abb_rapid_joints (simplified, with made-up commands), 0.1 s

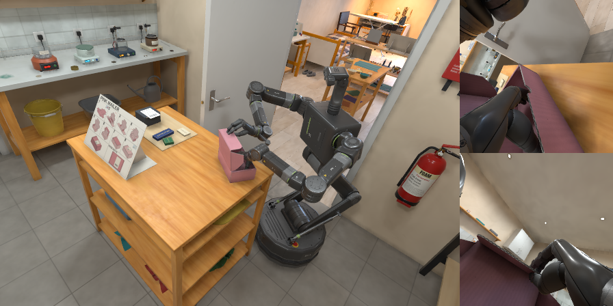R joints 106 27 -118 117 -20 -95 115, 579 -60 1066, 95 3 -32, 32 0 95, 0, tips 15 36 123, 23 49 125, 5 49 125, -10 42 56, -22 42 51. L joints 79 30 -77 96 82 -55 -33, 512 0 866, 27 -2 -96, -1 100 -3, 96, tips 16 11 122, 21 -100 126, 4 -106 125, -12 -107 122, -28 -103 103. Torso joints 232. Base. Camera 1000 1013 1807, -30 -74 -60, -95 30 11
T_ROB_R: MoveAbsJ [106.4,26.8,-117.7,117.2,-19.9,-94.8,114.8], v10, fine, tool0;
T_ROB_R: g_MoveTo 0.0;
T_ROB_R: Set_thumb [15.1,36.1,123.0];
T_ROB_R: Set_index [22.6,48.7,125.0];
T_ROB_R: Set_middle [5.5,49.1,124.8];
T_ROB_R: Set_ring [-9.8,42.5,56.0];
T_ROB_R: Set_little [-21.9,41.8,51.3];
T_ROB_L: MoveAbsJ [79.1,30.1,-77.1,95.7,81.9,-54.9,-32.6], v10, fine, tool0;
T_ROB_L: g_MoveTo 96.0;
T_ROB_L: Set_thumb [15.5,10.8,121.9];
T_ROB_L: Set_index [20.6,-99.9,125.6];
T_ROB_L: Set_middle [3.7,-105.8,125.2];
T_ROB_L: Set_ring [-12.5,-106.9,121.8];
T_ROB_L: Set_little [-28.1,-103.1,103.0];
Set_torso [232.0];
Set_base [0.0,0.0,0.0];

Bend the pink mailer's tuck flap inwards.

T_ROB_R: MoveAbsJ [107.4,27.7,-116.1,117.5,-14.9,-91.7,113.3], v80, fine, tool0;
T_ROB_R: Set_thumb [19.2,63.2,110.2];
T_ROB_R: Set_index [18.7,32.5,117.0];
T_ROB_R: Set_middle [4.8,34.1,115.9];
T_ROB_R: Set_ring [-10.0,41.9,56.5];
T_ROB_R: Set_little [-21.6,41.8,51.3];
T_ROB_L: MoveAbsJ [78.6,30.0,-77.6,95.3,81.9,-54.8,-33.1], v80, fine, tool0;
T_ROB_L: g_MoveTo 83.8;
T_ROB_L: Set_thumb [19.5,7.2,123.2];
T_ROB_L: Set_index [23.3,-92.7,127.6];
T_ROB_L: Set_middle [3.6,-105.8,125.2];
T_ROB_L: Set_ring [-12.4,-107.2,121.9];
T_ROB_L: Set_little [-28.0,-104.0,102.7];
